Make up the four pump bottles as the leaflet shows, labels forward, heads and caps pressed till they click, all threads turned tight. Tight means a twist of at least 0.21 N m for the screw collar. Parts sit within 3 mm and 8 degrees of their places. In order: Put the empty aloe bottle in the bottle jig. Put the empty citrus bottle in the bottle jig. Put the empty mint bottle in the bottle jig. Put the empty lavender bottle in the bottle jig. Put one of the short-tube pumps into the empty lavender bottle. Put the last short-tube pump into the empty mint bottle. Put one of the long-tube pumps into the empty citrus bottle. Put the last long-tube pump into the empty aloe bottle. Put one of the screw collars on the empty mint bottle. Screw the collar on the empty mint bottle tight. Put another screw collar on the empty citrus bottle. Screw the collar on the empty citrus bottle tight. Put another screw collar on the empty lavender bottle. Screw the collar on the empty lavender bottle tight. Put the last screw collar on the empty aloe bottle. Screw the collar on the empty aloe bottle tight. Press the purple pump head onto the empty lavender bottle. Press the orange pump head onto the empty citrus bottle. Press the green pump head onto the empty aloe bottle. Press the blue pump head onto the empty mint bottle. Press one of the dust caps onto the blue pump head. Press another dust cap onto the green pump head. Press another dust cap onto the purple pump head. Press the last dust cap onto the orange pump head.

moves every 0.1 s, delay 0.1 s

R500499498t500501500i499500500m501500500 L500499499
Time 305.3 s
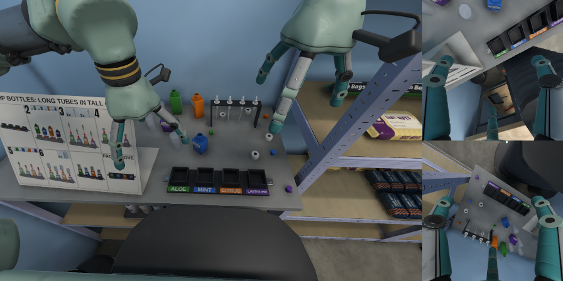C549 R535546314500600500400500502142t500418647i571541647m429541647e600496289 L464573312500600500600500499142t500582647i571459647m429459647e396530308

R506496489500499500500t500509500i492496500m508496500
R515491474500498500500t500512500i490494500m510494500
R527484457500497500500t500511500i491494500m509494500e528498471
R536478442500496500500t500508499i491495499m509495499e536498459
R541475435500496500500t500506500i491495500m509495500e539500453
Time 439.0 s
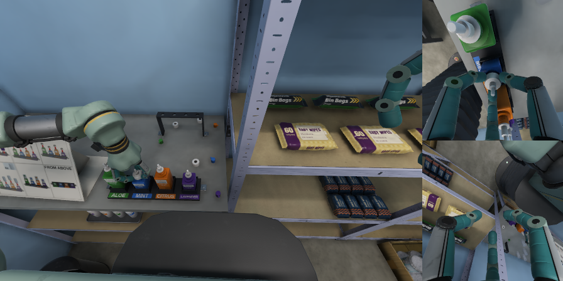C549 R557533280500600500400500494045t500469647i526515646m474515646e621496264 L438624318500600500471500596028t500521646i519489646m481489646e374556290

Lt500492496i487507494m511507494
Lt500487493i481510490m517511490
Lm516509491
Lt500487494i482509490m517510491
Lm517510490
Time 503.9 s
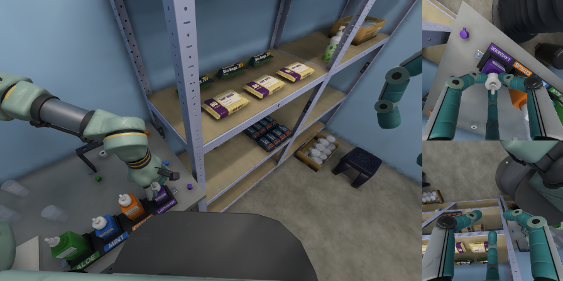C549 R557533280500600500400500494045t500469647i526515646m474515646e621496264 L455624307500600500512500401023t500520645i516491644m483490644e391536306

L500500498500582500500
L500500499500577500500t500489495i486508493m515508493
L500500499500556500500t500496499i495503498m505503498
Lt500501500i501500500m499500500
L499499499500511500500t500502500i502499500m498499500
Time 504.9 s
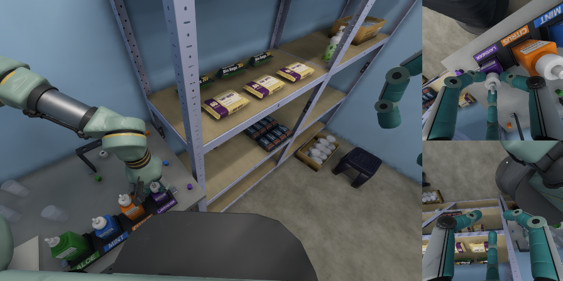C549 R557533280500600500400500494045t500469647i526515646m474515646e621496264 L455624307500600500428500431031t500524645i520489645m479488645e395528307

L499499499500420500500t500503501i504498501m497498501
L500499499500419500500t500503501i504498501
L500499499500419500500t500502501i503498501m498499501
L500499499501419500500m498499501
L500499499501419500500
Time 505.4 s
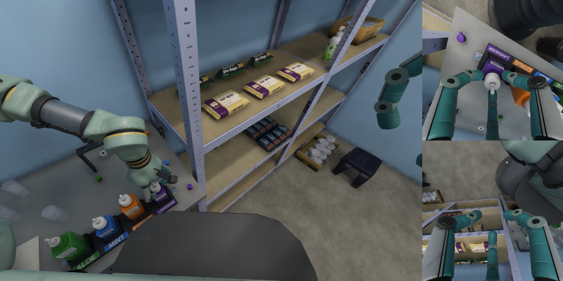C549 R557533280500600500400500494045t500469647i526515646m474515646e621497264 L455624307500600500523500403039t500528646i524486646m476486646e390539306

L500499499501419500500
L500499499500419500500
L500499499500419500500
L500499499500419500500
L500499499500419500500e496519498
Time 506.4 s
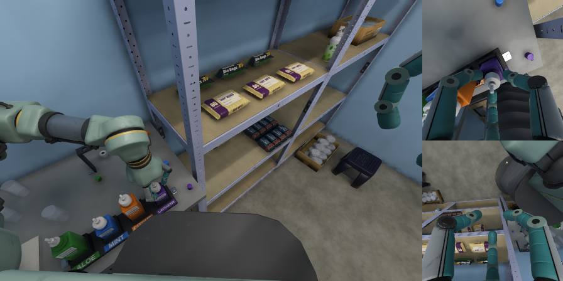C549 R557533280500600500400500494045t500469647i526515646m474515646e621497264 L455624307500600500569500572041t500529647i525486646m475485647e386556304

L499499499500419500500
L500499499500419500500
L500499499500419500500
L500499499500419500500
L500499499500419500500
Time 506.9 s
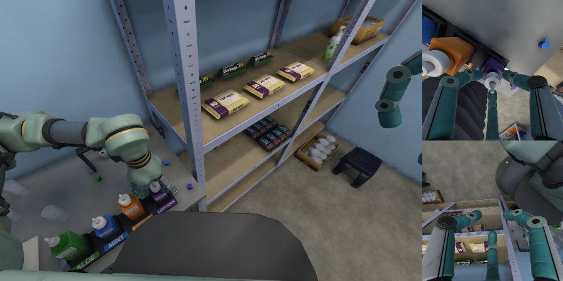C549 R557533280500600500400500494045t500469647i526515646m474515646e621496264 L455623307500600500470500595041t500529647i525486646m475485647e385564302

L500499499501419500500
L500499499501419500500t500496500i498501500m503502500
L500499498500419500500t500497499i497501499m503502499
L500499498500421500500t500491497i489506496m511507496
L500499498500435500500t500499500i499500500m501500500
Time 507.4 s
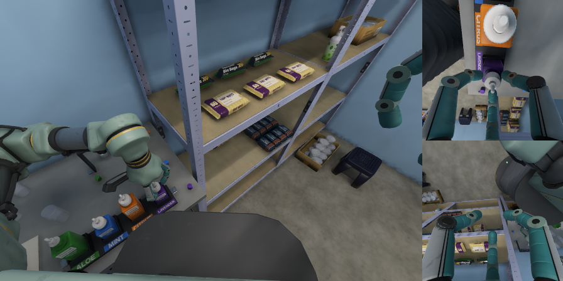C549 R557533280500600500400500494045t500469647i526515646m474515646e621496264 L455623307500600500402500518037t500526647i524486646m477487647e386574300

L500499499500454500500t500495499i494503499m506504498
L499499499500474500500t500490497i490506496m511507495
Lt500482492i480512489m521512488
Lt500486494i484509491m517510491
Li484509491
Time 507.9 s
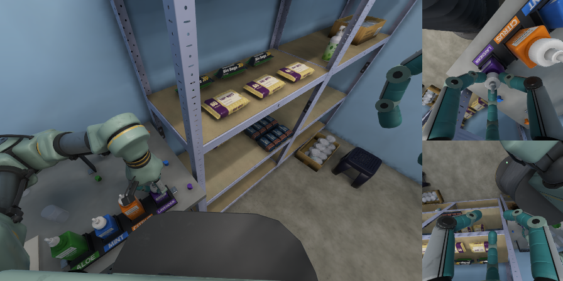C549 R557533280500600500400500494045t500469647i526515646m474515646e621496264 L455624307500600500409500458024t500520645i518490645m483490644e387579299

Lt500487494
Lt500486494i483509491
Lt500486493m517511490
Li482510490
Lt500485493m518511490
Lm518511489
L500499499500502500500i481511489
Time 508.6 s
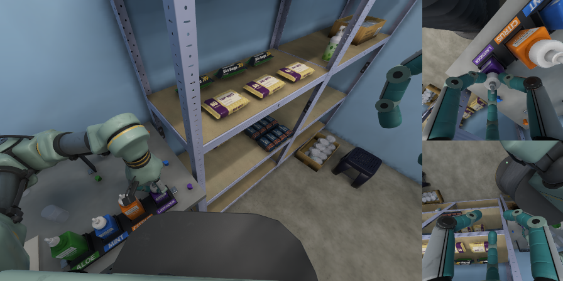C549 R557533280500600500400500494045t500469647i526515646m474515646e621496264 L455624307500600500410500457024t500520645i517490644m483490644e387579299

L500500499500520500500
L500501499500543500500e497484503
L500501499500562500500
L500500499500572500500
L500500499500575500500
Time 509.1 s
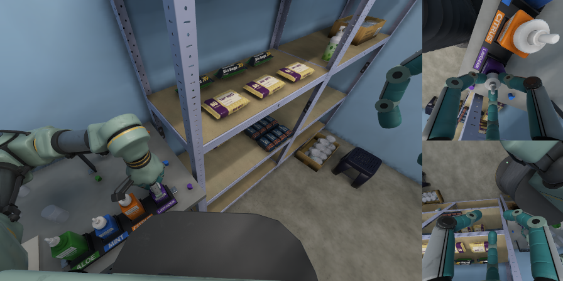C549 R557533280500600500400500494045t500469647i526515646m474515646e621496264 L455624307500600500400500499023t500520645i516489644m482491644e386576300

L500500499500577500500i483512490m520510489
L500500499500577500500
L500500499500578500500
L500500499500578500500
L500500499500578500500
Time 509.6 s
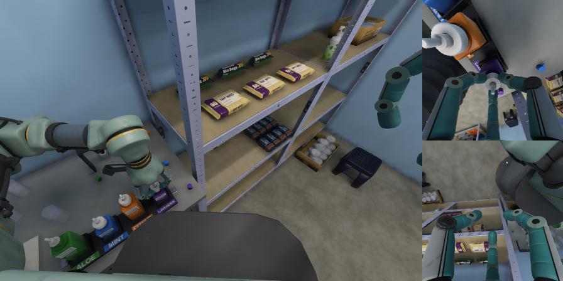C549 R557533280500600500400500494045t500469647i526515646m474515646e621496264 L455624307500600500447500585023t500520645i516489644m483491644e386567302

L500500499500577500500
L500500499500577500500
L500500499499577500500
L501500499499578500500e504476505
L501500499500578500500i484512490m520509489
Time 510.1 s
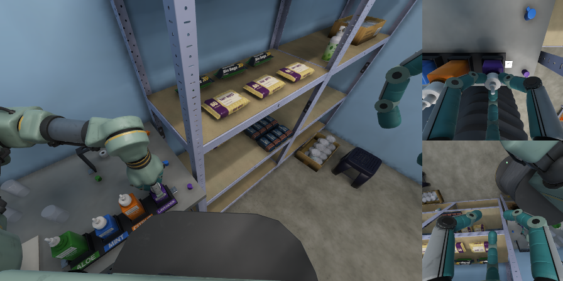C549 R557533280500600500400500494045t500469647i526515646m474515646e621496264 L455624307500600500545500589023t500520645i516489644m483491644e386559303

L500500499500578500500
L500500499500578500500
L500500499500578500500
L500500499500577500500
L500500499500577500500
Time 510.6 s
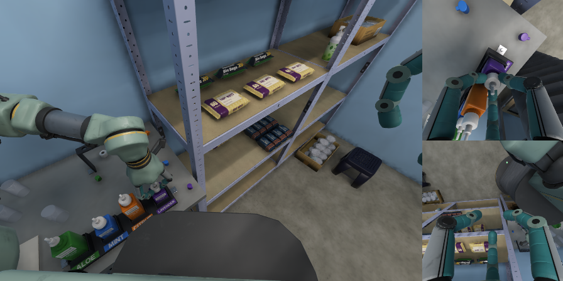C549 R557533280500600500400500494045t500469647i526515646m474515646e621496264 L455624307500600500600500506023t500520645i517489644m483490644e387550305

L500500499500577500500e509476504
L500500499500578500500
L500500499500578500500
L500500499500578500500
L500500498500578500500
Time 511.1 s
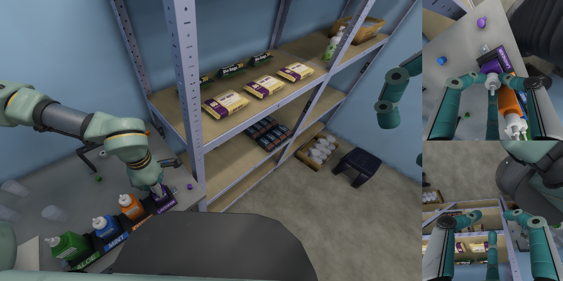C549 R557533280500600500400500494045t500469647i526515646m474515646e621497264 L455625307500600500557500418023t500520645i517489644m483490644e389541306

L500500499500578500500
L500500498500577501500
L500500499500577501500e507487503
L500500499500577500500
L500500499500575500500t500488494i487510492m517507491
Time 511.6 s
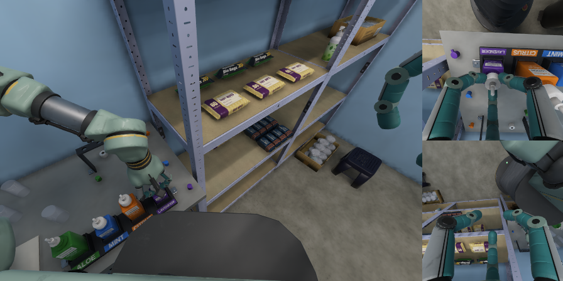C549 R557533280500600500400500494045t500469647i526515646m474515646e621497264 L455625307500600500458500409023t500520645i516489644m483490644e393533307

L500500499500556500500t500495498i495504498m507503498
Lt500501500i501500500m499500500
L500499499500512500500t500502500i501499500m498499500
L500498499500499500500t500503500i502499500m498498500
L499498499500477500500t500503500i503498500m498498500
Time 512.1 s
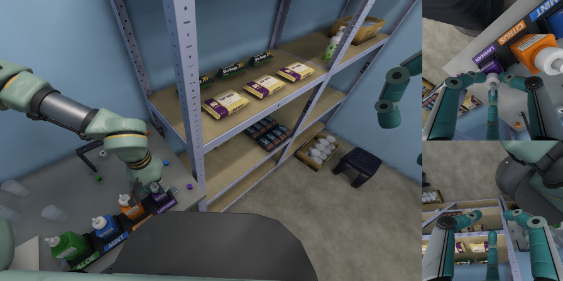C549 R557533280500600500400500494045t500469647i526515646m474515646e621496264 L455625307500600500415500447028t500522645i518488645m481490645e395529307

L499498498500454500500
L500499498500436500500t500503500m498499500
L500499498500427500500t500503501i503499501m497498501
L500499499500424500500t500503501i504499502m497498501
L500499499501422500500t500503501m497498501
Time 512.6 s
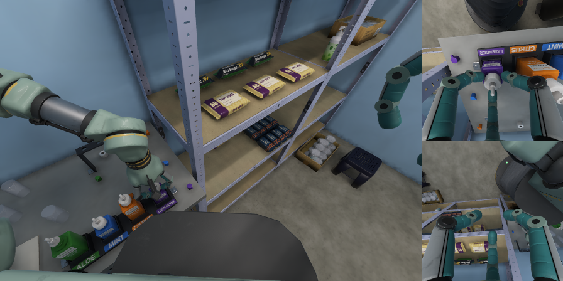C549 R557533280500600500400500494045t500469647i526515646m474515646e621496264 L455625307500600500466500406036t500526646i522487645m478487645e392534307

L500499499501422500500m498499501
L500499499501422500500
L500499499500422500500
L500499499500422500500
L500499499500422500500e495520498
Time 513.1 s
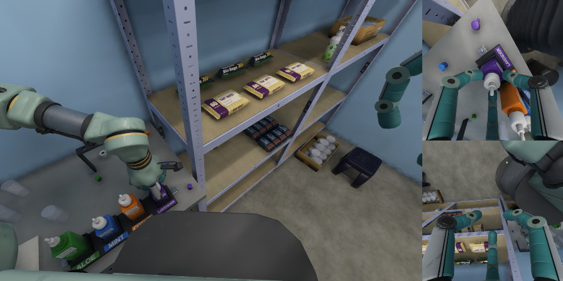C549 R557533280500600500400500494045t500469647i526515646m474515646e621496264 L455624307500600500563500423041t500529646i524486646m475486647e389543305

L500499499501422500500
L500499499501422500500i501500500
L500499499501422500500
L500499499500422500500
L499499499500421500500t500497500i497501500m503502500
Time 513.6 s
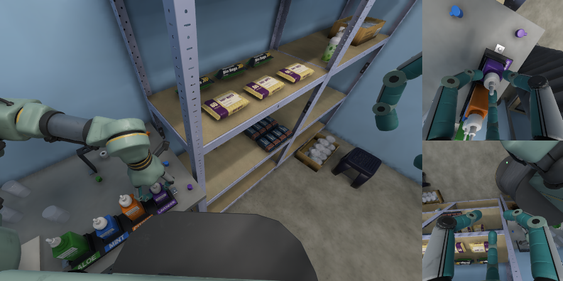C549 R557534280500600500400500494045t500469647i526515646m474515646e621497264 L455625307500600500599500516041t500529646i525486647m475486647e387553304

L499499500500421500500t500498499i496502499m503502499
L500499499500424500500t500492497i489506496m511506496
L500499499501438500500t500499500i499501500m502501500
L500499499501456500500t500494498i493504497m507504497
L500499499501474500500t500491497i488507494m512507494e500504500
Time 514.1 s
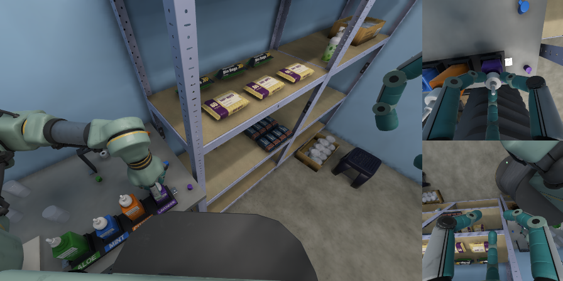C549 R557534280500600500400500494045t500469647i526515646m474515646e621497264 L455625307500600500543500590029t500524645i519489645m481489645e386561303

Lt500483493i479512488m521512488
hold
Li481510490m518511490
hold
hold
L500500498500524500500
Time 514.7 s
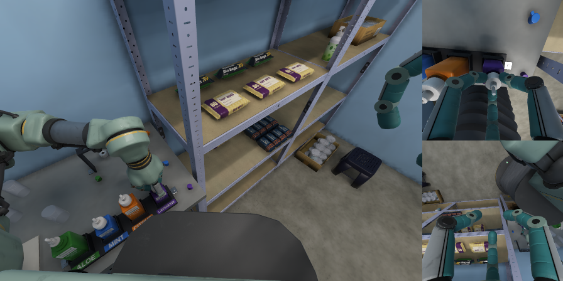C549 R557533280500600500400500494045t500469647i526515646m474515646e621497264 L455625307500600500528500596023t500521645i517491644m484490644e386562303

L500501498500547500500
L500501498500567500500
L500501499500575500500
L500501499499579500500
L500500499500580500500
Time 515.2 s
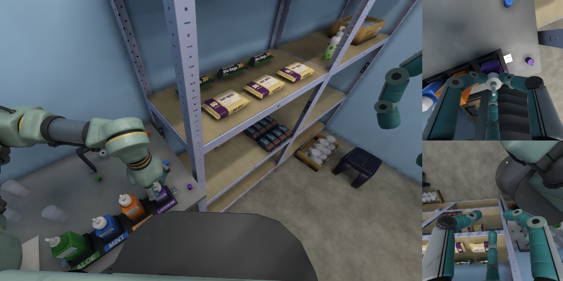C549 R557533280500600500400500494045t500469647i526515646m474515646e621497264 L455625307500600501575500566023t500521645i516490644m483491644e386557303

L500500499500580500500
L500500499500577500500
L500500499500566500500
L500500499500552500500i483512490m520509489
L500500499500541500500
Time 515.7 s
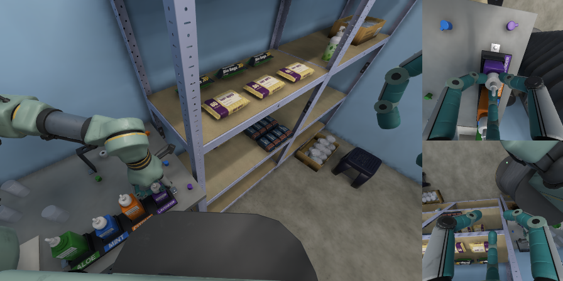C549 R557533280500600500400500494045t500469647i526515646m474515646e621497264 L455625307500600500595500470023t500521645i516490644m483491644e387549305

L500500499500535500500
L500500499500532500500e506487503
L500500499500531500500
L500500499500531500500
L500500499500532500500
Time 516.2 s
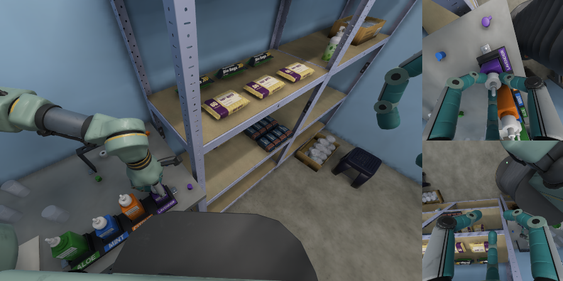C549 R557533280500600500400500494045t500469647i526515646m474515646e621497264 L455625307500600500569500428023t500521645i516490644m483490644e388545305

L500500499500532500500
L500500499500532500500
L499500499500531500500
L500500499500531500500
L500500499500531500500
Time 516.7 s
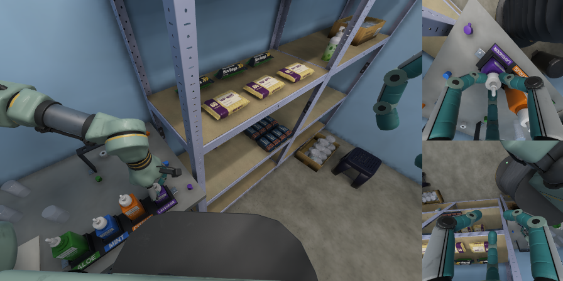C549 R557534280500600500400500494045t500469647i526515646m474515646e621497264 L455626307500600500533500406023t500521645i516490644m483490644e390541306

L500500499500532500500
L500499499500532500500
L500499499501532500500
L500499499501531500500
L500499499500531500500
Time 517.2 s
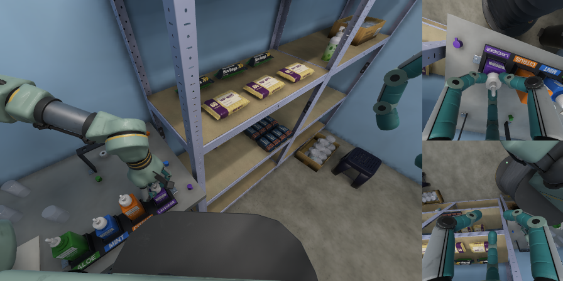C549 R557534280500600500400500494045t500469647i526515646m474515646e621497264 L455626307500600500491500400023t500521645i516490644m483490644e391538306

L500499499500531500500
L500499499500532500500
L500499499500532500500i484513489
L500499499500532500500
L499499499500532500500i486515490m522506489
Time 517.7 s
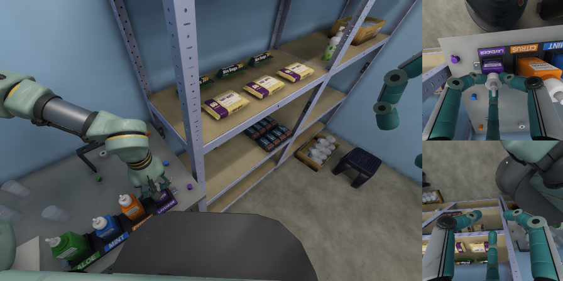C549 R557534280500600500400500494045t500469647i526515646m474515646e621497264 L455626307500600500452500412023t500521645i515489644m482492644e393534307

L500499499500531500500
L500499499501526500500
L500499499501520500500i488518490m523503489
L500499499500515500500
L500499499500497500500i489519490m524501489
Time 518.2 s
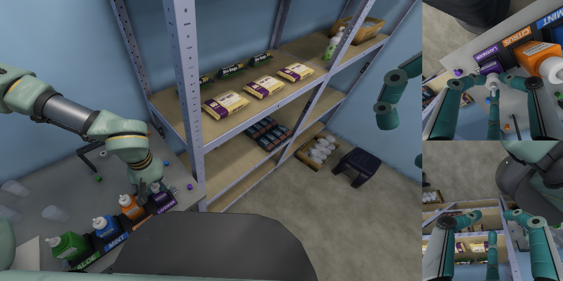C549 R557534280500600500400500494045t500469647i526515646m474515646e621497264 L455626307500600500423500436023t500521645i513487644m481494644e395531308

Lt499485493i489520489m524500489
hold
Lt499485493i487521488m522499490
hold
L500499498500502500500t499485493i487522488m521499491
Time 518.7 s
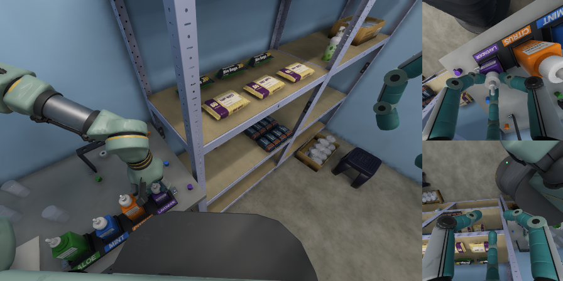C549 R557534280500600500400500494045t500469647i526515646m474515646e621497264 L455626307500600500425500434023t500521645i516488645m484494644e395532307

L500500497500507500500
L500500497500512500500t499485493i487523488m522498491
L500500497500516500500
L500500497500517500500
L500500497500513500500t499485493i488524488m522496490
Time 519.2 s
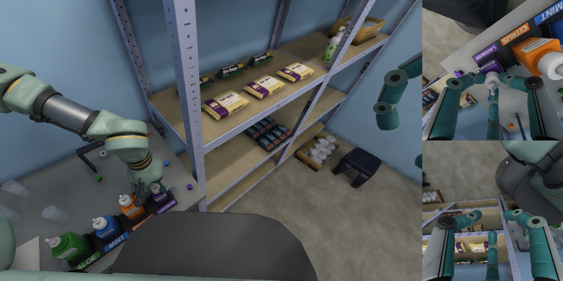C549 R557534280500600500400500494045t500469647i526515646m474515646e621497264 L455626307500600500420500440023t500521645i516488645m484494644e395531307

hold
Li488525487
Lt499483492i490525488m513506493
Li492524489m501511499
Lm494511502
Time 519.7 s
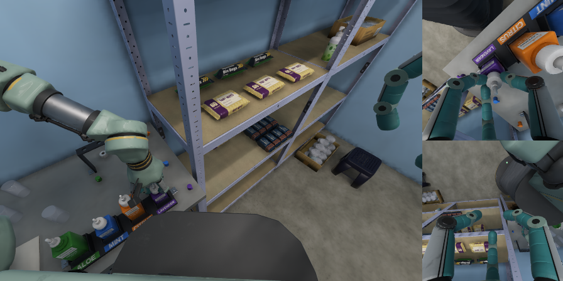C549 R557534280500600500400500494045t500469647i526515646m474515646e621497264 L455626307500600500414500449021t500524646i513490643m500484639e395530308

L499499499
Li494521491m494511501
hold
L499500499t500479490i494519491m493512501
Lt500481491i492514492m495509501
L499500499500499500500t500491497i496506497m497505501
L499501498500497500500t500501500i501500500m500499500
L499500498500496500500t500502500i502500500m499499500
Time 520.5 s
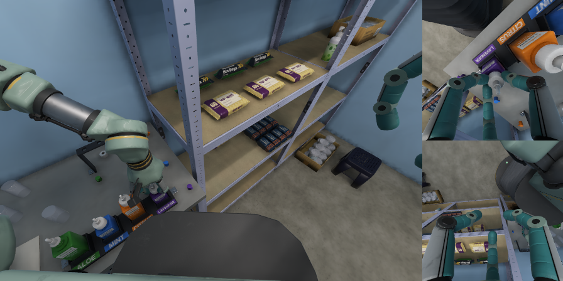C549 R557534280500600500400500494045t500469647i526515646m474515646e621497264 L455625307500600500413500450021t500526646i513492643m497487641e396530308

L498499498500494500500t500503500i503499500m497499500
L498498498500481499500t500503500i504499500m495499501
L498498498500461499500t500507500i511495502m484494504
L499499498500443499500t500504500i511494502m477495505
L499499498500433500500t500502500i510495502m476498505
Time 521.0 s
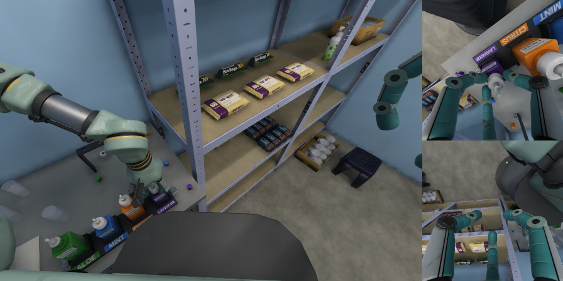C549 R557534280500600500400500494045t500469647i526515646m474515646e621497264 L455625307500600500423500436031t500531646i518489644m492483641e394531307

L500499499500429500500i506497502m487502503
L500499499500428500500t500499500i501499501m496504501
L501499499500428500500t500495500i497501501m506506501
L500499499500428500500i496502500m503503500
L500499499500439500500t500495500i496502500m504502500
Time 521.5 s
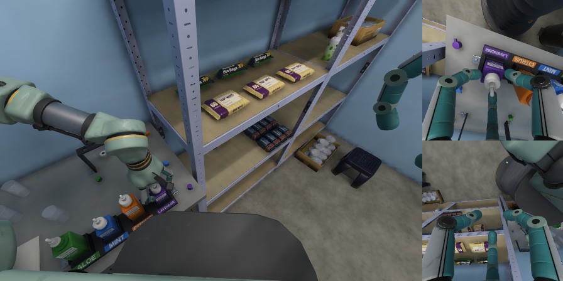C549 R557534280500600500400500494045t500469647i526515646m474515646e621497264 L455625307500600500504500400047t500532646i526484646m473484646e390540306

L500499499500454500500t500494500i496503500m505502500
L500499499500472500500i496503500m504502500
Lt500495500i496503500m504502500
L500499499t500495500i496502500m504503500
Lt500499500i499501500m501501500
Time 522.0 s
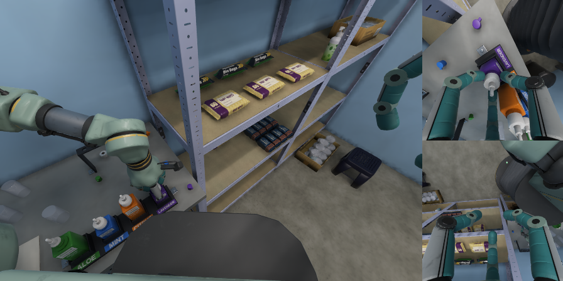C549 R557534280500600500400500494045t500469647i526515646m474515646e621497264 L455625307500600500560500420032t500524646i520488646m479488646e389545305

Lt500495498i492504497m508505497
Lt500489495i485509492m516509492
Lt500483492i478512487m522513487
hold
Lm520511488
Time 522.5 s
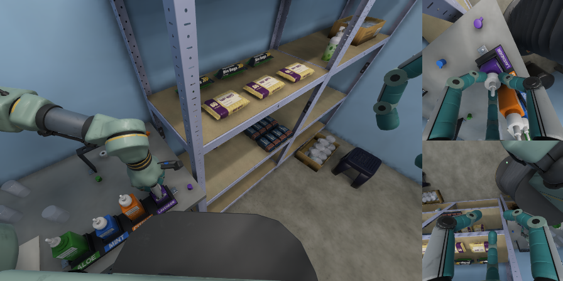C549 R557534280500600500400500494045t500469647i526515646m474515646e621497264 L455626307500600500561500421024t500519645i518491645m482490646e388545305

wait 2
L500500499500509500500
L500500499500519500500e504492502
L500500499500527500500
L500500499500530500500
L500500498500531500500
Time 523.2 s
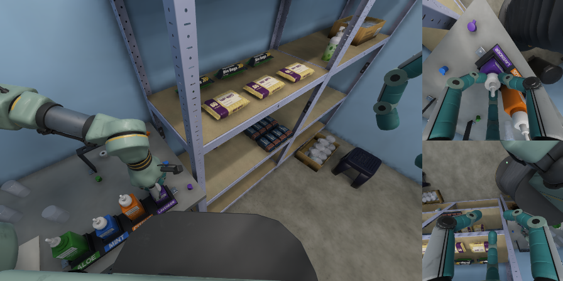C549 R557534280500600500400500494045t500469647i526515646m474515646e621497264 L455626307500600500545500411023t500519645i516489645m481491645e389544306

L499500498500532500500i483514489m523508488
L499500498500532500500
L499499498500532500500i486517490m525505488
L499499499500532500500t500486493i488519490m526503488
L499499499500531500500i490521490m527501488
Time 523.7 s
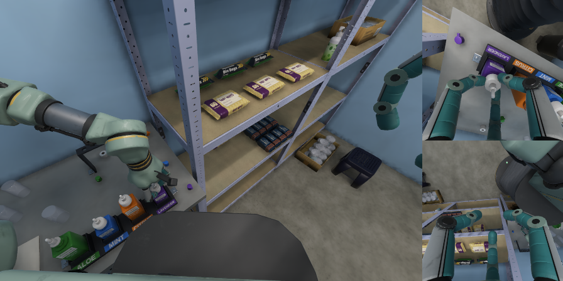C549 R557534280500600500400500494045t500469647i526515646m474515646e621497264 L455626307500600499505500400023t500519645i512485645m480496645e390540306

L500499499500526500500i489523489m524498490
L501499499500520500500t500487494i490525490m522495491
L501499498500516500500i492527490m522493492
L500499499500498500500t499488494i493528490m522491492
hold
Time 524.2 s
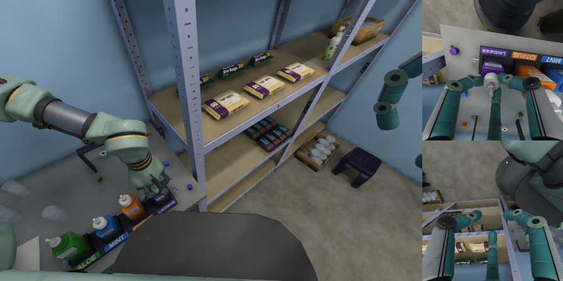C549 R557534280500600500400500494045t500469647i526515646m474515646e621497264 L455626307500600499476499403023t500519645i512483645m482498644e392537306

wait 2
L501499498
Lt499490495i491520492m516497494
L501498498t500497498i497506498m505499498
L501497498t500501500i501500500m499500500
Lt500502500i502499500m498498500
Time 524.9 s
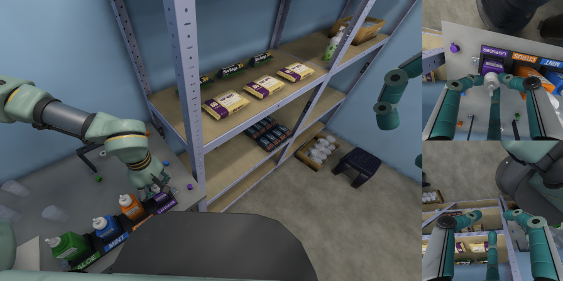C549 R557534280500600500400500494045t500469647i526515646m474515646e621497264 L455626307500600499483499401023t500519645i514483645m482497644e391538306

L501496499t500503500i504500500m498497500
L500495499t500504500i504499500m497497500
L500493499500498500500t500511501i512498501m490490501
L500487499500496500500i511500501m491490502
L500479499500493500500t500508501i510501501m494491502
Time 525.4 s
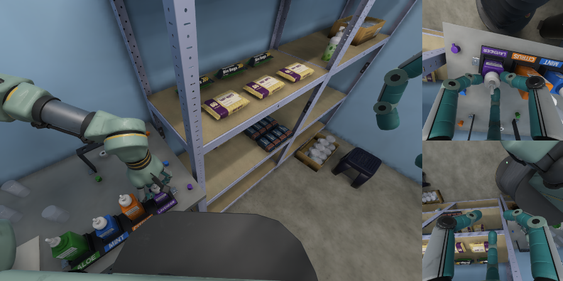C549 R557534280500600500400500494045t500469647i526515646m474515646e621497264 L455625307500600499483499401035t500526645i519481646m477493645e391537306

L500471499500491500500i505502500m497495501
L499464500500488500500t500498500i499504500m503499500
L496450503500477501500t500494499i492506498m509503498
L491437510499464501500t500497500i498502500m503501500
L481434525498454502500t500494499i492505498m508504498
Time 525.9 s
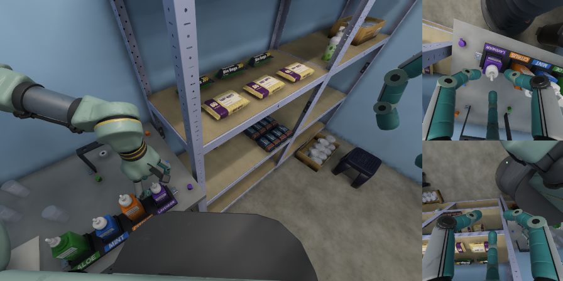C549 R557534280500600500400500494045t500469647i526515646m474515646e621497264 L455614307500600499497499400044t500530646i526485646m474485646e389531303

L470439540497449502500t500501501i502499501m498499501
L460449553497448503500
L452459559497447503500
L444468560498447504500
L438475558498447505500e495492490
